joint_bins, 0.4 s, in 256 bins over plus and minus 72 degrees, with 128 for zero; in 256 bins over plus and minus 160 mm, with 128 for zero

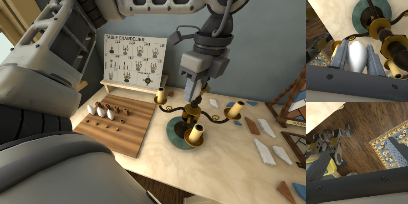R joints 24 116 14 110 129 -115 26, 250 -390 441, 0 0 -100, 0 -100 0, 110. L joints 120 33 -96 110 -64 91 148, 366 94 319, 0 0 -100, 95 -31 0, 33. Torso joints 473. Base. Head 36 44. Camera 106 49 511, 58 43 -69, 59 -80 0

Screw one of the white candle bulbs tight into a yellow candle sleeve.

128 128 128 128 128 128 128 255 128 97 127 86 131 132 140 63 128 128 128 128 128 128
